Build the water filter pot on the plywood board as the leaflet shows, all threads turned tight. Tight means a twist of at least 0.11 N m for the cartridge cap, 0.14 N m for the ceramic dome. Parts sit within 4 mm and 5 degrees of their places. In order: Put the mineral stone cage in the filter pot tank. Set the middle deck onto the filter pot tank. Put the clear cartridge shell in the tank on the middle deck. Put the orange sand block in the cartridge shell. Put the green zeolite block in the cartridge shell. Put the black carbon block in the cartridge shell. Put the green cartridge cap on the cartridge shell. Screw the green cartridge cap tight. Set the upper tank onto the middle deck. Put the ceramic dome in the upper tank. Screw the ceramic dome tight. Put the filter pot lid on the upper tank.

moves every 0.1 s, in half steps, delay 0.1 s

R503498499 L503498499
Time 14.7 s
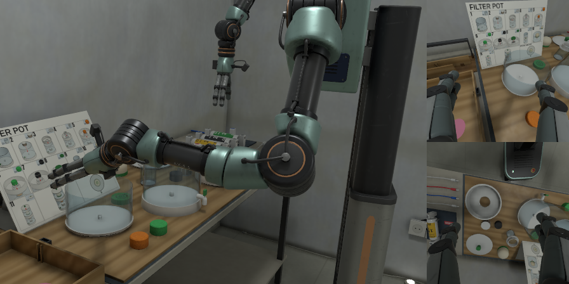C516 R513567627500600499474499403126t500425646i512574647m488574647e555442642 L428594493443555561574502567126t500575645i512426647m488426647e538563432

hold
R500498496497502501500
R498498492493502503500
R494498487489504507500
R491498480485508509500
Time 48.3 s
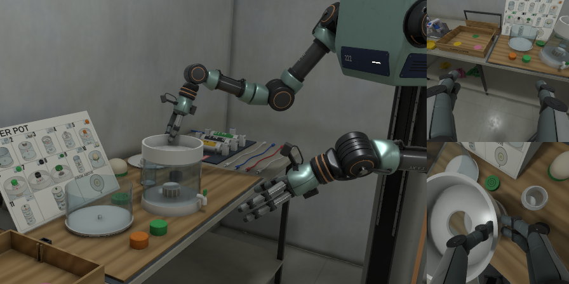C516 R469599605468592476479518596012t500485645i512513646m488514646e563562638 L528594467419555522527502596126t500575645i512426647m488426647e653562474

R504448524500504500500t500474500i500528500m500527500
R507444549501508498500t500478500i500524500m500523500
R514460581505512496500
R519486603506514494500t500493500
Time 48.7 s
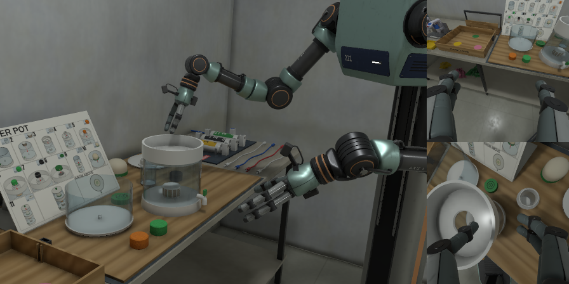C516 R470590610468592477482518597073t500454646i512544647m488545647e562560642 L528594467419555522527502596126t500575645i512426647m488426647e653562474

R521508614505518491500
R523520615506520490500
R522528612506520490500
R522530612508520491500
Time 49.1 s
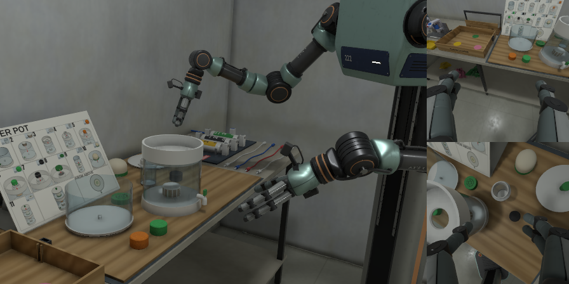C516 R474591635472595486496514599087t500447646i512551647m488551647e566556663 L528594467419555522527502596126t500575645i512426647m488426647e653562474

R524530613508520491500
R525528612507520493500
R527530613507520493500
R526528610507520493500
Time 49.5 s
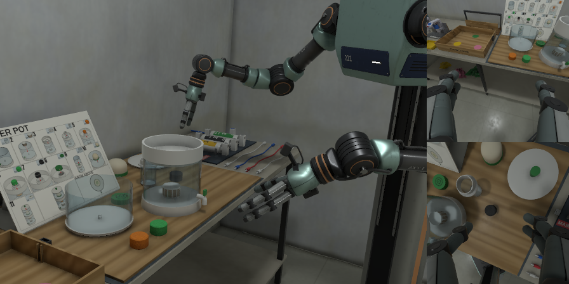C516 R478597655476597493509510599087t500447646i512552647m488551647e570552674 L528594467419555522527502596126t500575645i512426647m488426647e653562474

R526528607507520493500
R525526597507518493500
R523522585506516494500
R520516571505512496500
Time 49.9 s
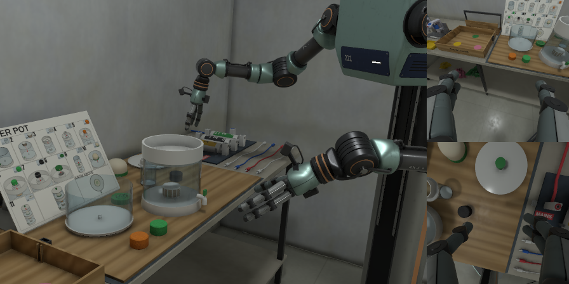C516 R484603677480598500523504597087t500447646i512552647m488551647e574545684 L528594468419555522527502596126t500575645i512426647m488426647e653562474

R517512553505510496500
R512508538504508498500
R507504519503504499500
hold
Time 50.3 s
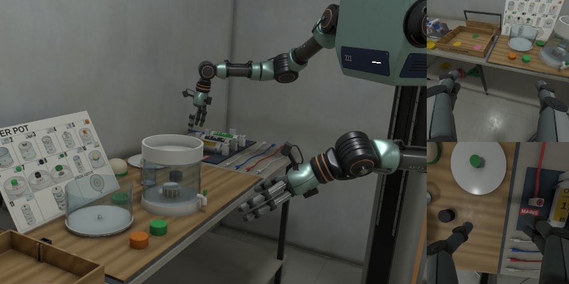C516 R487606689483599504531501595087t500447646i512552647m488551647e576542688 L528594468419555522527502596126t500575645i512426647m488426647e653562474

hold
hold
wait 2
R504498498
hold
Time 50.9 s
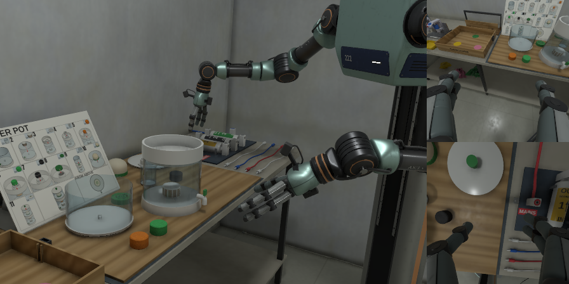C516 R487607689484598505531500595087t500447646i512552647m488551647e576542688 L528594468419555522527502596126t500575645i512426647m488426647e653562474

hold
hold
B503502505
B511507518
B523514537
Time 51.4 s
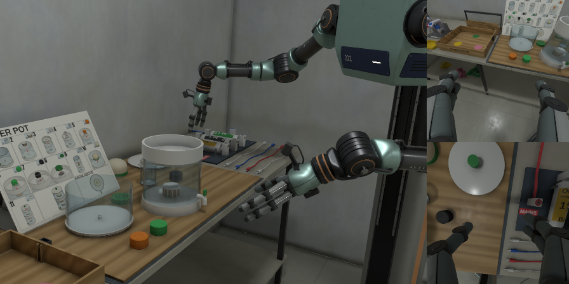C516 R486607688483598505530500595087t500447646i512552647m488551647e576542687 L529594466419555521526502596126t500575645i512426647m488426647e653562473

B533521554
B539525563
B539525564
B534522556
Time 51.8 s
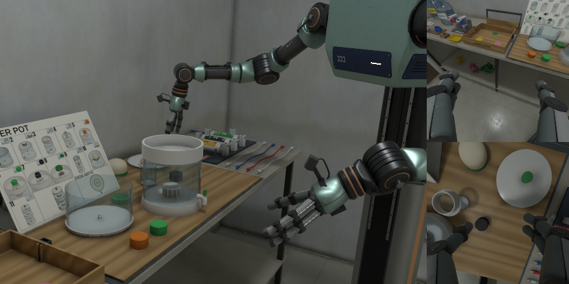C516 R461607650483598502516500599087t500447646i512552647m488551647e553542667 L536594438417555508511502599126t500575645i512426647m488426647e658562465

B524516541
R510494513 B512508522
hold
hold
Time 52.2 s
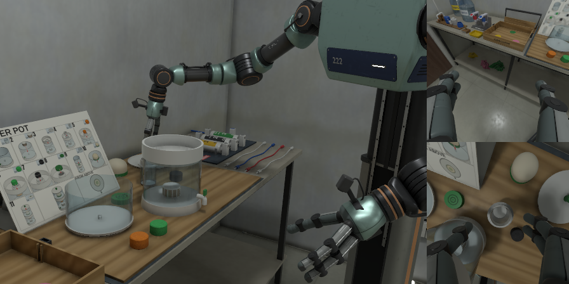C516 R448606623483598502506499600087t500447646i512552647m488551647e535542646 L545595419416555500501502600126t500575645i512426647m488426647e664562458

hold
hold
hold
hold
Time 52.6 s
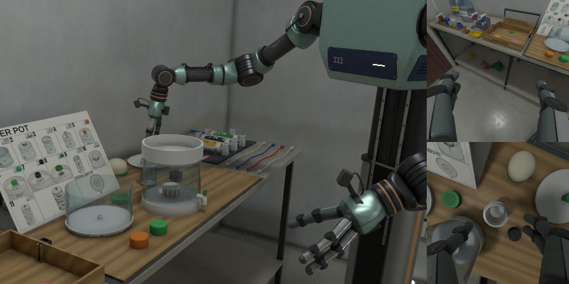C516 R449607625483598501506500600087t500447646i512552647m488551647e535542646 L545594421416555500501502600126t500575645i512426647m488426647e664563459

hold
hold
hold
hold
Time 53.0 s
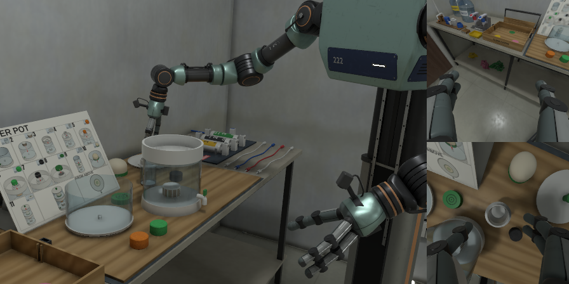C516 R449607625483598501506500600087t500447646i512552647m488551647e535542646 L545594421416555500501502600126t500575645i512426647m488426647e664562459

R500520500t500507500i500496500m500496500
R500542500
R502560501t500505500i500496500m500496500
R501558503i500495500m500496500
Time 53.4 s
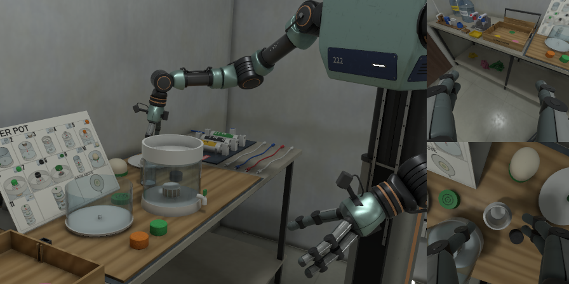C516 R448612625483599501506500600078t500453646i512549647m488548647e535544644 L545594420416555500501502600126t500575645i512426647m488426647e664563459

R502554501m500496500
R503548499t500501500i500495500m500495500
R503534499t500502500i500495500m500495500
R502520501t500503500i500495500m500495500
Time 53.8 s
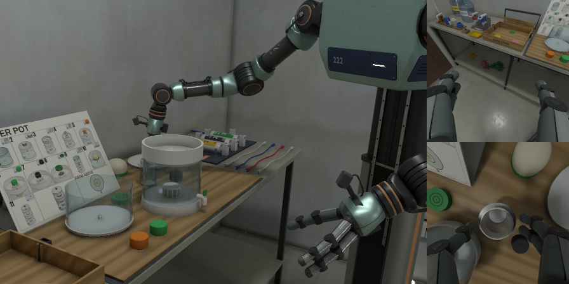C516 R448624625483599501506500600073t500454646i512544647m488544647e535549638 L545594421416555500501502600126t500575645i512426647m488426647e664562459

Rt500503500i500495500m500495500
Rt500504500i500495500m500495500
Rt500505500i500495500m500495500
Rt500505500i500495500m500499500
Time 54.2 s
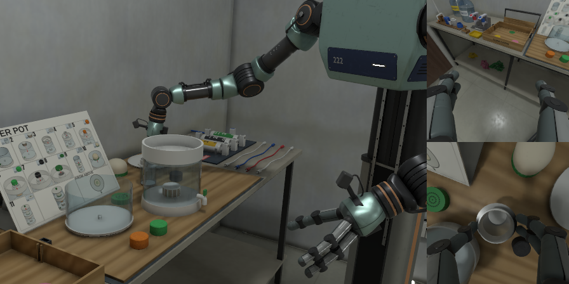C516 R448625625483598501506500600062t500458646i512537647m488538647e535550637 L545594421416555500501502600126t500575645i512426647m488426647e664562459

Rt500505500i500495500m500501500
Rt500499500i500495500
Rt500501500i500499500m500499500
Rt500510499i500493499m500492499
Rt500515498i500490498m500489499
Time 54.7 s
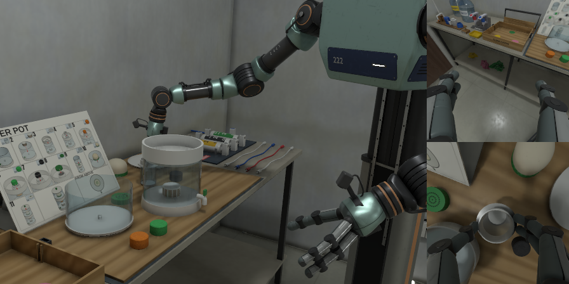C516 R448625625483598501506500600059t500460646i512534647m488538647e535550637 L545594421416555500501502600126t500575645i512426647m488426647e664562459

Rt500515497i500488497m500489498
Rt500515497i500487497m500489498
Rt500516497i500486497m500488498
R502498501m500487498
R502486501t500517496i500485497
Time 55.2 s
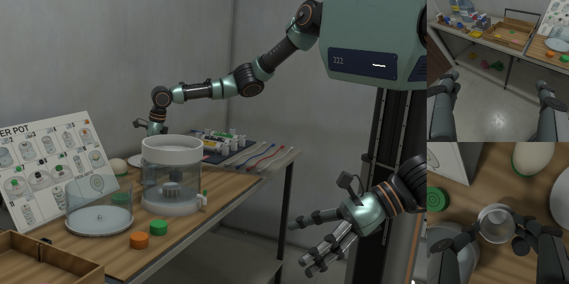C516 R448625625483599501506500600053t500464645i512532647m488535646e535550637 L545594421416555500501502600126t500575645i512426647m488426647e664562459

R500466500500498500500t500518496m500486498
R500438496500496500500t500519496i500484497m500485498
R502414492500492500500
R507396485502488501500t500521495i500482496m500484497
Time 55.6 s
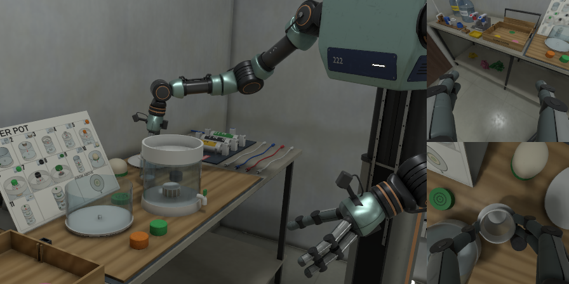C516 R448617624483599501504500600053t500464645i512532647m488535647e535548640 L544594421416555500501502600126t500575645i512426647m488426647e664562459

R510394480502484501500
R512392477503480499500t500522494i500481495m500482496
R512392477503478499500
R513390475503478499500t500524494i500480495m500481496
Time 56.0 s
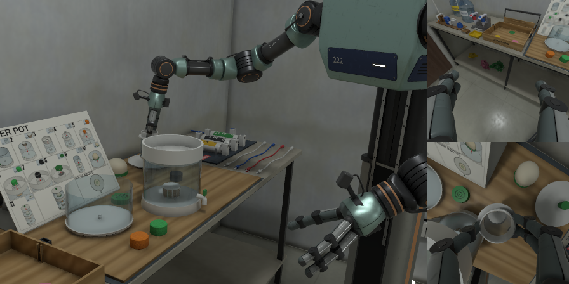C516 R449596620482598501492498600052t500464645i512532647m488535647e534539648 L545594421416555500501502600126t500575645i512426647m488426647e664562459

R517390473501478498500
R520394468501476498500
R526402462500476500500
R536422445500474500500
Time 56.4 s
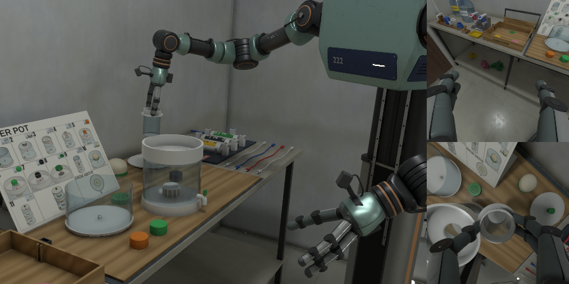C516 R452574614483598499476497597052t500464645i512532647m488535647e531529653 L545594421416555500501502600126t500575645i512426647m488426647e664562459

R548446429500474500500
R558476413498474499500
R561500413497476498500
R556518420497478498500
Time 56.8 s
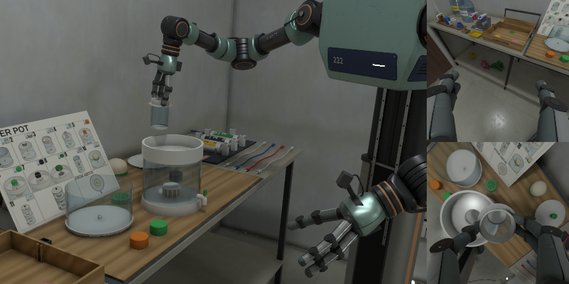C516 R462566599483598496459497591052t500464645i512532647m488535647e530529652 L545594421416555500501502600126t500575645i512426647m488426647e664562459

R551526428497480498500
R544532440497484498500i500479494m500480495
R534532455497488498500
R523530474
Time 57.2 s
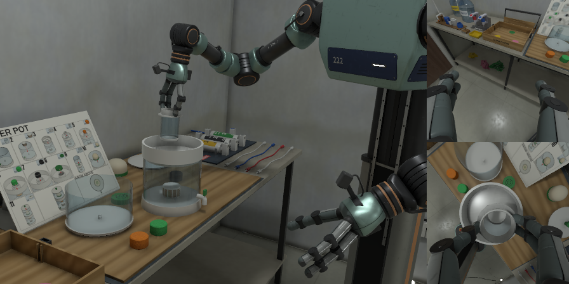C516 R472572584486599491447500585052t500464645i512532647m488535647e532544641 L545594421416555500501502600126t500575645i512426647m488426647e664562459

R515526488498496499500
R507516497
hold
hold
